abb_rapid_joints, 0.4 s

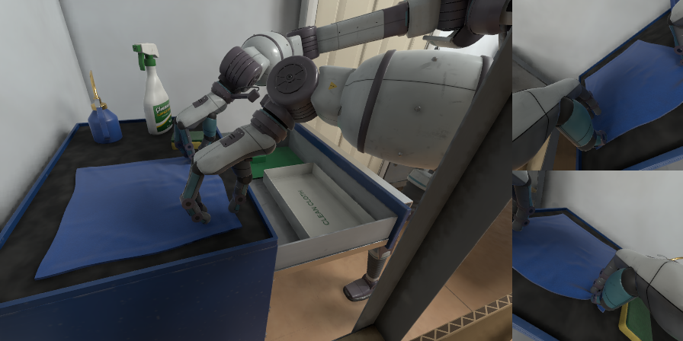R joints 77 38 -77 84 41 -58 53, 857 -167 183, 8 0 -100, 100 3 8, 0, tips 22 48 154, 31 64 155, 7 62 154. L joints 80 29 -80 83 35 -69 62, 852 74 198, 9 6 -99, -100 -3 -9, 39, tips 22 -28 153, 30 -88 154, 6 -87 154. Torso joints 558. Base. Camera 926 425 507, -33 -78 -53, -93 36 5
T_ROB_R: MoveAbsJ [77.1,37.7,-77.0,83.7,40.7,-58.2,52.9], vmax, fine, tool0;
T_ROB_R: g_MoveTo 0.0;
T_ROB_R: Set_thumb [21.6,47.6,153.6];
T_ROB_R: Set_index [30.7,64.0,155.3];
T_ROB_R: Set_middle [6.8,62.5,154.1];
T_ROB_L: MoveAbsJ [80.0,28.8,-80.2,83.4,34.9,-68.6,62.2], vmax, fine, tool0;
T_ROB_L: g_MoveTo 38.6;
T_ROB_L: Set_thumb [21.6,-28.5,153.0];
T_ROB_L: Set_index [29.8,-87.6,154.4];
T_ROB_L: Set_middle [5.8,-87.3,154.2];
Set_torso [557.8];
Set_base [0.0,0.0,0.0];

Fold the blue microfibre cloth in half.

T_ROB_R: MoveAbsJ [77.0,37.6,-77.1,83.6,40.5,-58.0,52.9], vmax, fine, tool0;
T_ROB_R: Set_thumb [25.6,81.3,138.7];
T_ROB_R: Set_index [28.8,40.6,144.3];
T_ROB_R: Set_middle [7.1,52.5,148.9];
T_ROB_L: MoveAbsJ [79.2,29.4,-79.5,84.1,35.2,-67.1,62.8], vmax, fine, tool0;
T_ROB_L: g_MoveTo 38.7;
T_ROB_L: Set_thumb [21.9,-28.2,153.2];
T_ROB_L: Set_index [29.7,-87.6,154.3];
T_ROB_L: Set_middle [5.4,-87.0,154.0];
